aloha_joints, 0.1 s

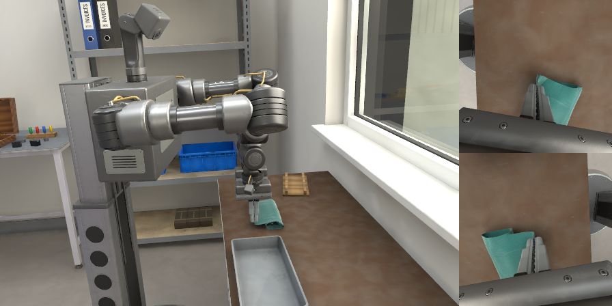R joints 96 5 -115 115 -65 -5 100, 402 -57 30, 0 0 -100, -99 -13 0, 2. L joints 96 8 -115 120 -67 -6 116, 391 82 32, 0 0 -100, 99 13 0, 2. Torso joints 703. Base. Camera 447 -1153 581, -10 95 -29, 99 9 -5
[1.673, 0.141, -2.002, 2.090, -1.161, -0.112, 2.032, 0.02, 1.675, 0.084, -2.003, 2.006, -1.142, -0.083, 1.751, 0.02, 0.703, 0.000, 0.000, 0.000]

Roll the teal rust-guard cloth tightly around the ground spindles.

[1.658, 0.140, -2.011, 2.082, -1.156, -0.128, 2.025, 0.00, 1.649, 0.086, -1.996, 1.995, -1.155, -0.102, 1.741, 0.00, 0.704, 0.000, 0.000, 0.000]
